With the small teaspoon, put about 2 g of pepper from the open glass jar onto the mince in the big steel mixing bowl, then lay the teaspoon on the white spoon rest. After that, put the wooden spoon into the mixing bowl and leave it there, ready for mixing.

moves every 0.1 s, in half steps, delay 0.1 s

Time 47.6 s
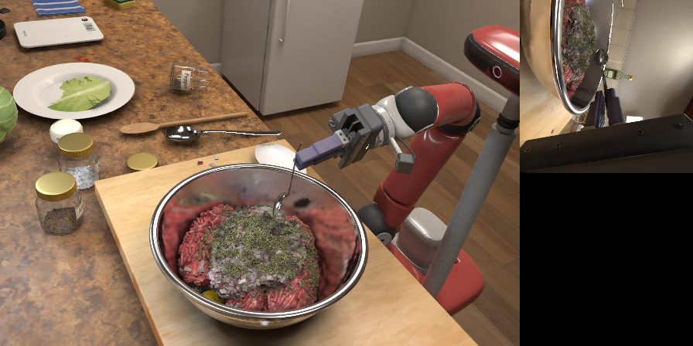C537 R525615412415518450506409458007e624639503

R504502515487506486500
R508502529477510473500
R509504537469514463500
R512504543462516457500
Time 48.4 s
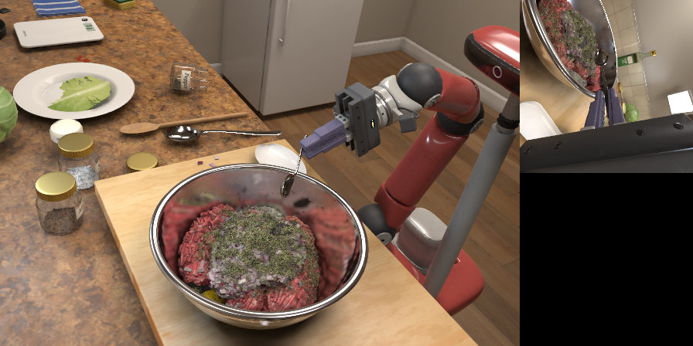C537 R528617422418533454467406491007e627640505

R515506546463516455500
R515506550463516455500
R517506556462514453500
R518506557465512454500
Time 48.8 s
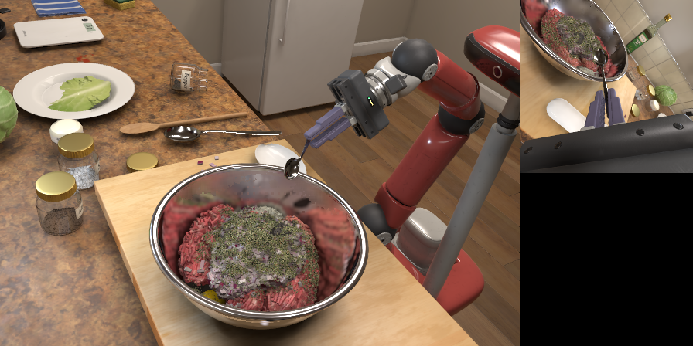C537 R532618431425547453439423521007e629641507

R518508557470510456500
R515510559471508458500
R511514567471506458500
R503522577473502462500
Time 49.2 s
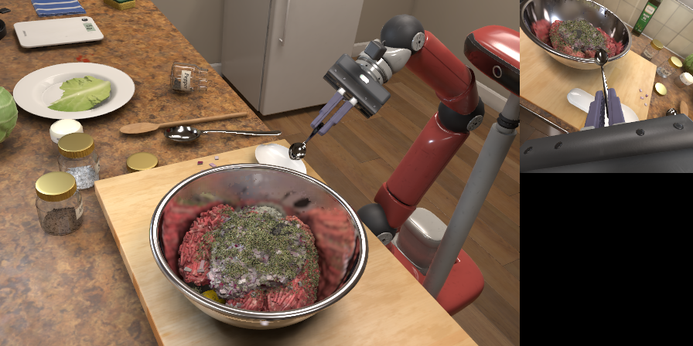C537 R536620444439557445420458544007e630641510

R496528582475500467500
R485536582479496472500
R477542579484492478500e493502534
R474546570487492484500
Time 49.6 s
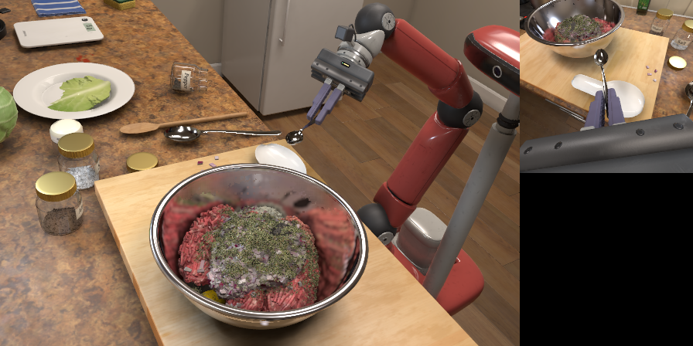C537 R536625460454559434414487549007e631642516

R477546558488494488500
R484548533492496492500
R489548509
R491542495
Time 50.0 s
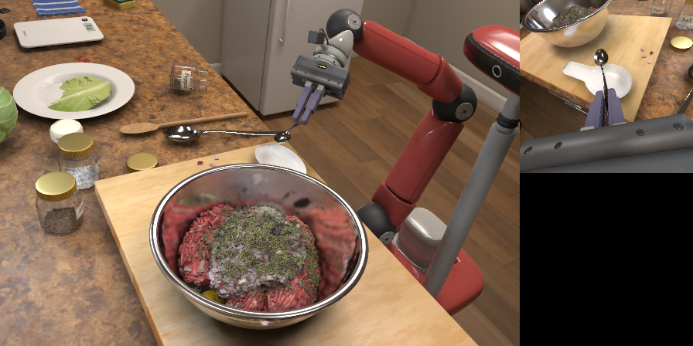C537 R532635472463557427411499545007e630642521

R494530492
R496516495
R497506499
hold
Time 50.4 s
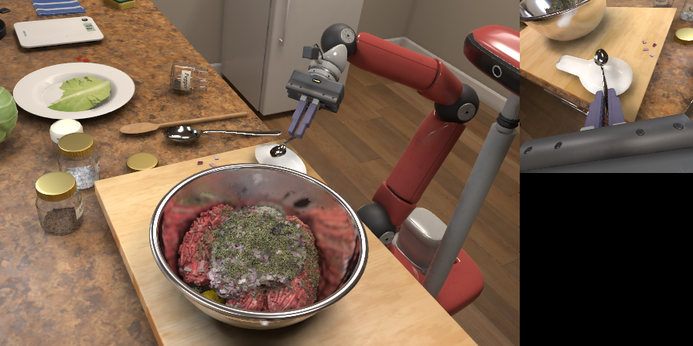C537 R531642470463557427411499545007e631643521

hold
hold
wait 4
R498506501
R498514501
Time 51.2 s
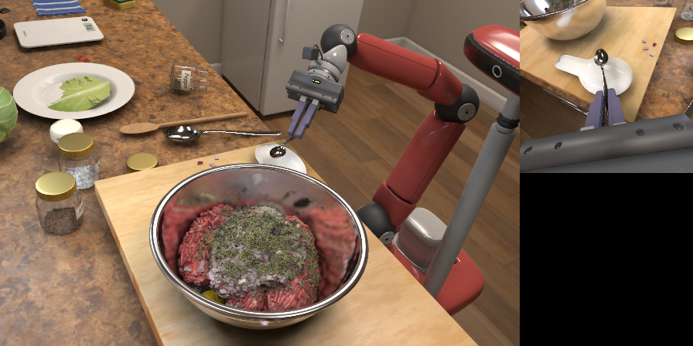C537 R531642470463557427411499545007e631643521

R501518502
R501520502
R501518502
R498514501
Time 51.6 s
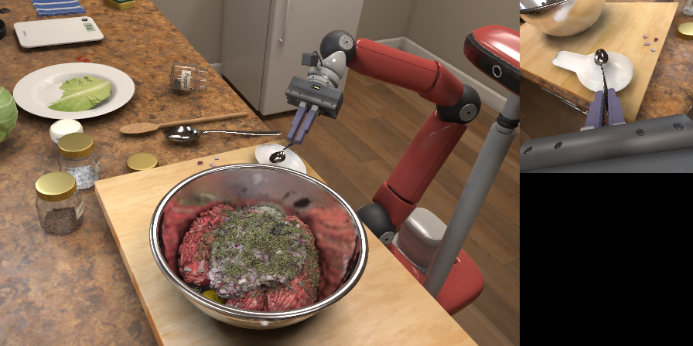C537 R531646470463557427411499545007e633644522

R498510501
R498506501
hold
R498502501499498498510
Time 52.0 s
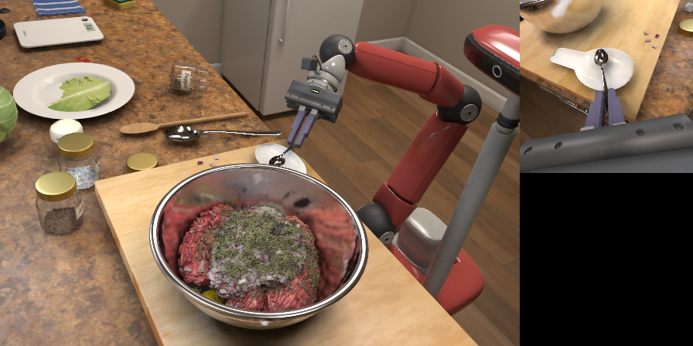C537 R531647471463557427411499545007e634644522

hold
R498500501500500500500
hold
hold
